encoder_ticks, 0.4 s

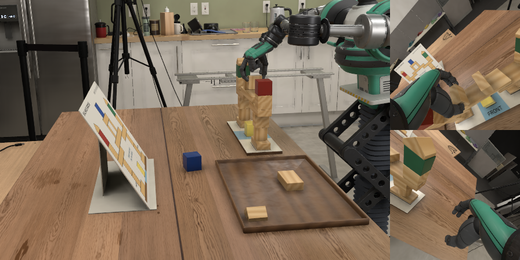R joints 70 124 -81 119 101 -35 -8, 330 -520 204, -1 0 -100, 100 0 -1, 56, tips 15 11 125, 24 82 126, 6 82 126, -10 40 66, -22 39 60. L joints 99 5 -91 106 56 -95 98, 411 -126 250, 0 0 -100, -100 1 0, 46, tips 15 -15 125, 24 -76 126, 7 -76 125, -10 -43 56, -22 -42 51. Torso joints 257. Base. Camera 817 1699 580, -9 -96 -28, -99 10 -2
2844,3461,1123,3405,3202,1652,1960,56,15,11,125,24,82,126,6,82,126,-10,40,66,-22,39,60,3177,2108,1015,3250,2684,968,3168,46,15,-15,125,24,-76,126,7,-76,125,-10,-43,56,-22,-42,51,257,0,0,2048

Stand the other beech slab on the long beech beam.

2844,3461,1122,3405,3202,1652,1960,56,15,11,125,24,82,126,6,82,126,-10,41,65,-22,39,60,3169,2110,1009,3253,2675,974,3173,31,16,-30,123,24,-69,125,6,-68,123,-11,-43,55,-22,-42,51,257,0,0,2048
